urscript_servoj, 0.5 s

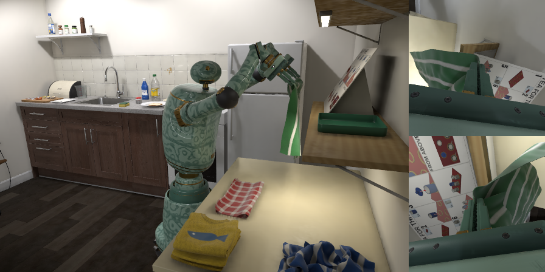R joints 125 31 -61 94 114 -132 12, 597 -172 1255, 76 0 -65, -65 0 -76, 4. L joints 134 25 -74 89 113 -120 12, 601 110 1257, 76 0 -64, 64 0 76, 2. Torso joints 216. Base. Camera 709 -1559 1392, -35 90 -27, 94 35 -2
servoj([2.1858, 0.5459, -1.0607, 1.6413, 1.9979, -2.2990, 0.2016]) # right
rq_move(247) # right
servoj([2.3439, 0.4330, -1.2908, 1.5565, 1.9709, -2.0913, 0.2050]) # left
rq_move(250) # left
set_torso([0.216])
set_base([0.000, 0.000, 0.0000])

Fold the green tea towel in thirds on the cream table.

servoj([2.1849, 0.5463, -1.0597, 1.6435, 1.9952, -2.2980, 0.2016]) # right
rq_move(254) # right
servoj([2.3436, 0.4337, -1.2906, 1.5585, 1.9688, -2.0909, 0.2057]) # left
rq_move(255) # left
set_base([0.000, 0.000, -0.0002])
